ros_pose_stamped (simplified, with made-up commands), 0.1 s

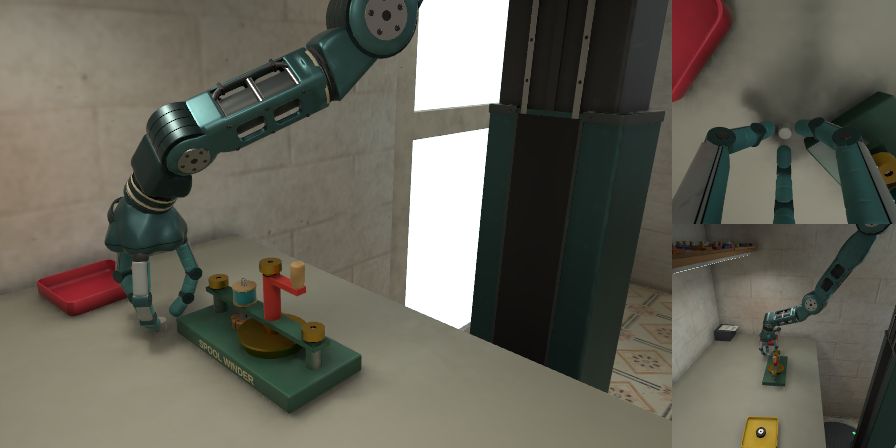R 508 -147 27, 0 0 -100, -55 84 0, 29, tips 0 -21 152, 20 12 152, -20 12 152. Base. Camera 628 484 340, -51 -80 -31, -84 54 0
pose: {position: {x: 0.5080, y: -0.1467, z: 0.0267}, orientation: {x: -0.284, y: 0.959, z: 0.001, w: 0.001}}
gripper: {position: 0.0287}
thumb: {thumb_x: 0.0000, thumb_y: -0.0213, thumb_z: 0.1521}
index: {index_x: 0.0205, index_y: 0.0118, index_z: 0.1521}
middle: {middle_x: -0.0200, middle_y: 0.0116, middle_z: 0.1522}
base: {forward: 0.0000, left: 0.0000, turn_left: 0.000}

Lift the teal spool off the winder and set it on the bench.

pose: {position: {x: 0.5064, y: -0.1457, z: 0.0666}, orientation: {x: -0.285, y: 0.959, z: 0.001, w: 0.001}}
gripper: {position: 0.0305}
thumb: {thumb_x: 0.0000, thumb_y: -0.0253, thumb_z: 0.1521}
index: {index_x: 0.0215, index_y: 0.0128, index_z: 0.1521}
middle: {middle_x: -0.0210, middle_y: 0.0126, middle_z: 0.1522}
